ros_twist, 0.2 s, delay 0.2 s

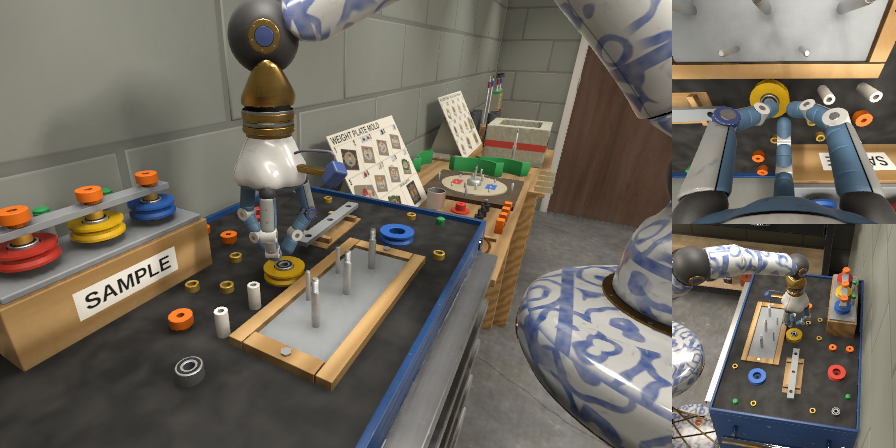R 529 212 57, 0 0 -100, 50 87 0, 11, tips 0 -16 145, 11 6 145, -11 6 145. Base. Camera 234 569 295, 45 -79 -41, -87 -50 1

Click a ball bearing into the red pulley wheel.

twist: {linear: {x: -0.038, y: 0.211, z: -0.007}, angular: {x: 0.00, y: 0.00, z: 0.00}}
gripper: {position: 0.033}
thumb: {thumb_x: 0.000, thumb_y: 0.000, thumb_z: 0.000}
index: {index_x: 0.000, index_y: 0.000, index_z: 0.000}
middle: {middle_x: 0.003, middle_y: -0.005, middle_z: -0.001}
cmd_vel: {linear: {x: 0.000, y: 0.000}, angular: {z: 0.00}}
